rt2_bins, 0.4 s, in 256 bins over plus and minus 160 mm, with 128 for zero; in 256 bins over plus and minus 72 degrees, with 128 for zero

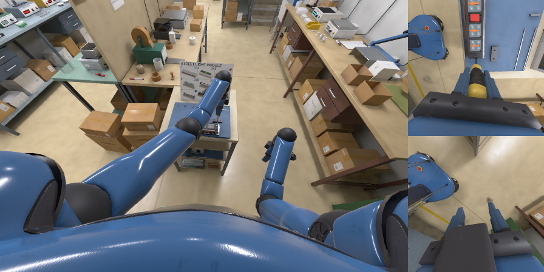R 467 -337 98, 0 0 -100, 83 -56 0, 56. L 677 -31 225, 1 0 -100, 98 -20 1, 30. Base. Camera 100 6 845, 53 5 -84, 9 -100 0

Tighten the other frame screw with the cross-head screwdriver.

0 128 128 128 128 128 128 102 129 127 128 127 129 218 253 128 128 128
